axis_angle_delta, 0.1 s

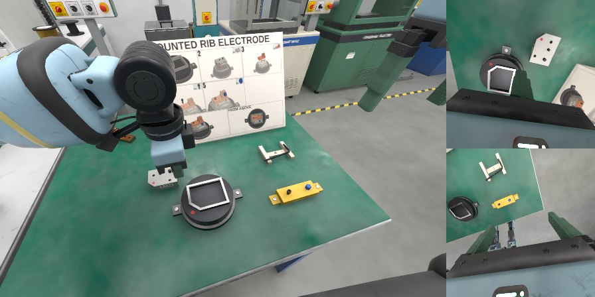R 398 -309 266, 0 0 -100, 0 -100 0, 110. L 448 53 91, 0 0 -100, 99 14 0, 0. Base. Head -8 46. Camera 215 -11 393, 69 -10 -72, -15 -99 0

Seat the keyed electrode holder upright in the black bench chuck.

right position: 0.0 -0.1 0.0
left position: 0.3 0.4 0.0; rotation: 0.17 0.17 -0.97 0.2; gripper: 0.0
base: 0.0 0.0 0.0
